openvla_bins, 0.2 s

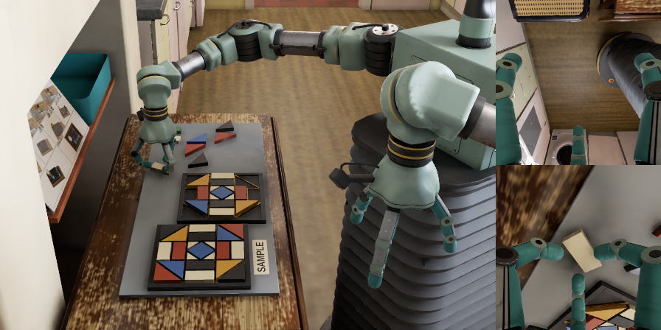R -231 5 1572, -1 85 52, 100 -4 8, 42, tips 0 -29 133, 25 15 133, -25 14 132. L 212 116 866, -1 85 52, -51 -45 73, 142, tips 0 82 147, 71 -41 147, -71 -41 147. Base. Camera 1600, 1 -85 -52

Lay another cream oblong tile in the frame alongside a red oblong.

128 131 130 128 128 128 75 128 128 128 128 128 128 128 128 128 128 128 128 128 128 128 255 128 128 128 128 128 128 128 128 128 128 128 128
